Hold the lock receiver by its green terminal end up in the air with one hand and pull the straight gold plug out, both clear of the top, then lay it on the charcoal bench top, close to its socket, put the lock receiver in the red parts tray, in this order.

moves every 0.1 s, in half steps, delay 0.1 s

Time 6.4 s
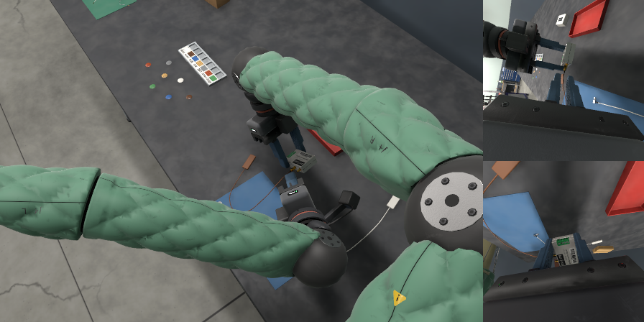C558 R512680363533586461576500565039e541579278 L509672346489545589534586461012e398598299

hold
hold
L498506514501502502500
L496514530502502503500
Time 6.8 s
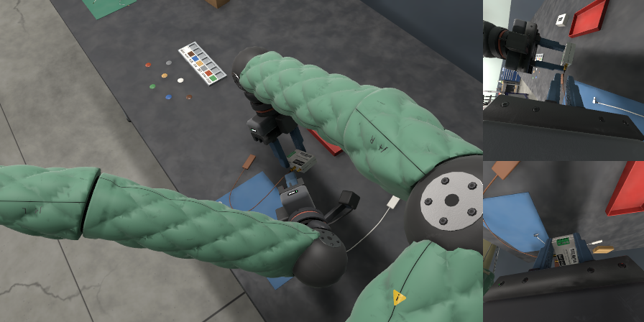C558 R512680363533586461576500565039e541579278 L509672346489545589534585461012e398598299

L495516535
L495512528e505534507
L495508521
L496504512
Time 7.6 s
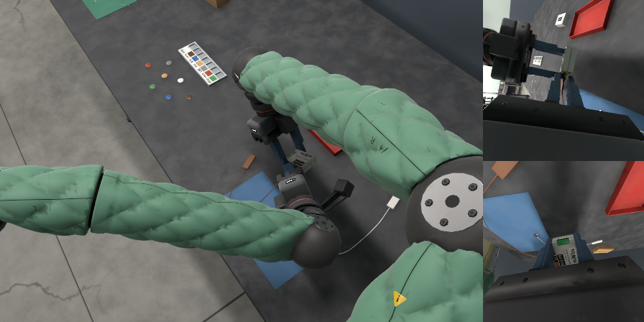C558 R512680363533586461576500565039e541579278 L509676354489544589533586461012e398602300

hold
hold
hold
hold
L494496495
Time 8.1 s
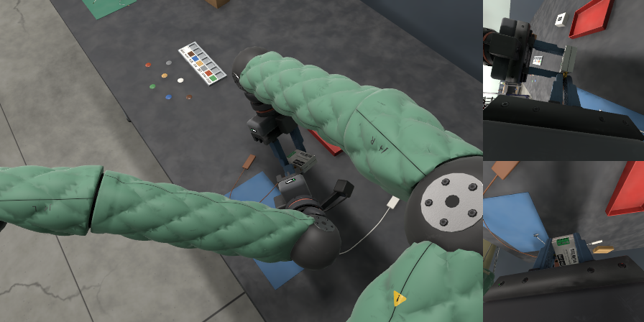C558 R512680363533586461576500565039e541579278 L509677354489544589532586461005e398602300

L490496492
L486496488
L482496485
L479496481
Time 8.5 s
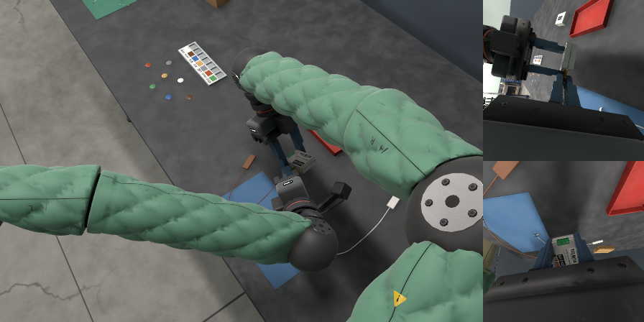C558 R512680363533586461576500565039e541579278 L507677353489544589532586461005e397602301

L476496480
L482496485
hold
L498496497
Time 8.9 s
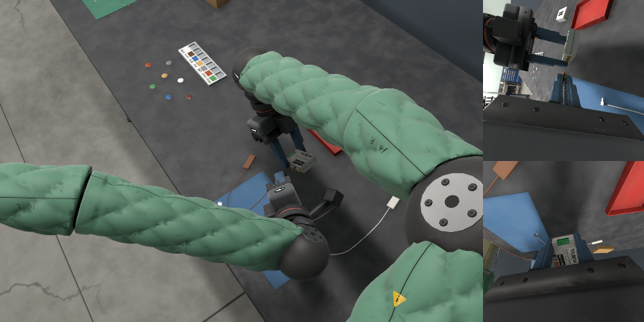C558 R512680363533586461576500565039e541579278 L504676350489544589532586461005e394600301

hold
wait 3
L497494500
hold
hold
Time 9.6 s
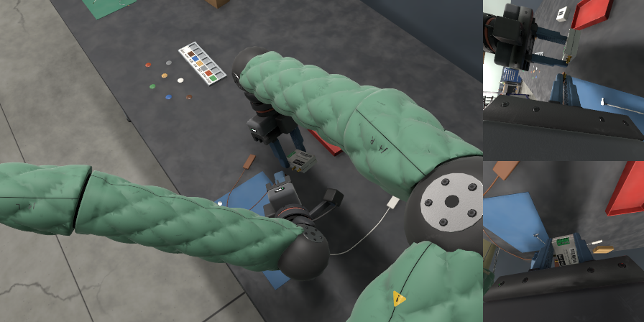C558 R512680363533586461576500565039e541579278 L504676350489544589532586461005e394600301

hold
R506500515511500509500 L500506500487498492500
R516506533523500518500 L502516503474496487500
R523508543529500524500 L503520508465494485500
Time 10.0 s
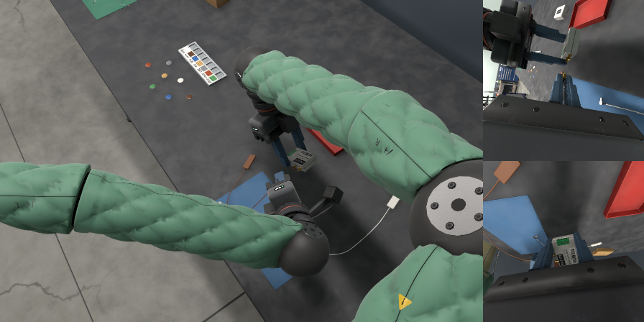C558 R513681365530589465576500565039e542579277 L504677350490550586536583457005e393601302

R522506541529500524500 L505520507465494485500
R520504542530500525500 L505518504466494483500e482560520
R520504542530500525500 L504518502464494484500e484564519
R520506542530500525500 L503518505464494484500
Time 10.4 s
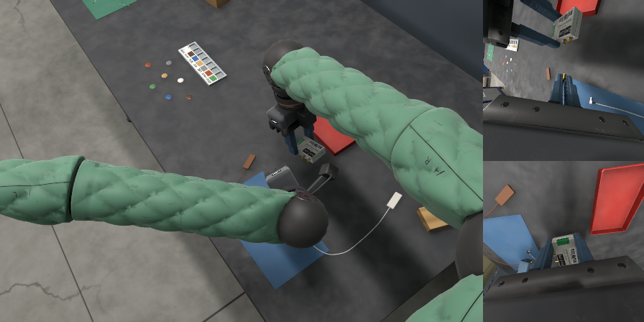C558 R518683374513598484576500565039e552584271 L505682352493570571546565440005e388608306

R518504539528500522500 L505518504465494485500
R512502524519500513500 L505518504467494484500
R503496508509500506500 L506516501466494483500
L504516502464492484500
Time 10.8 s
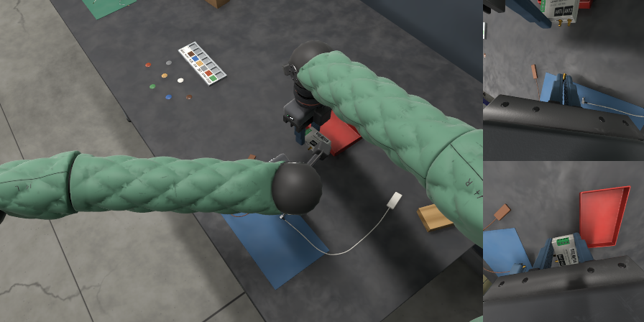C558 R521685381501600500576499566039e560589266 L507687353498586551555544429005e384618309

L504516502464494484500
L507516503465494485500
R500498497 L507516503467494484500
L508518501468494486500
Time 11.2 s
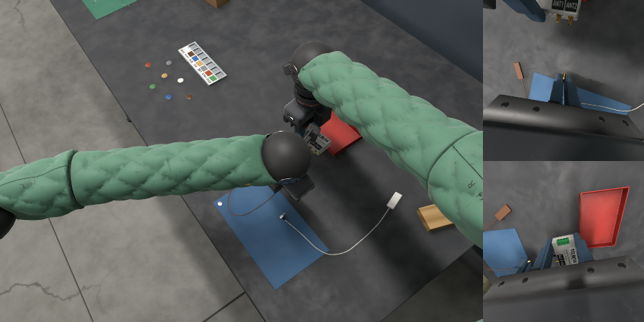C558 R521684381500600500576499565039e561590265 L508690354506596528562518424005e381628310

L508520504471494486500
L509522506481496491500
L509524506
L506520501
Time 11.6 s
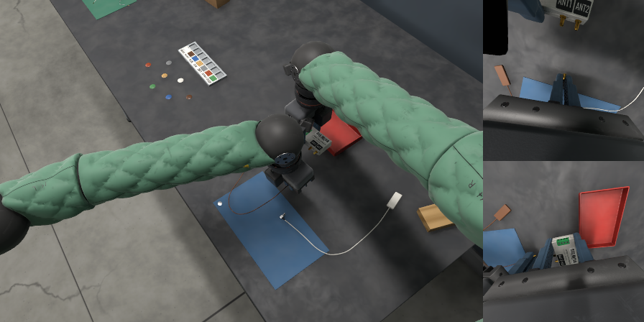C558 R521685381500600500576500565039e561590265 L511696355513599511565500424005e382637311

L502516499502500499519
hold
L496500498500500500500
L498496497
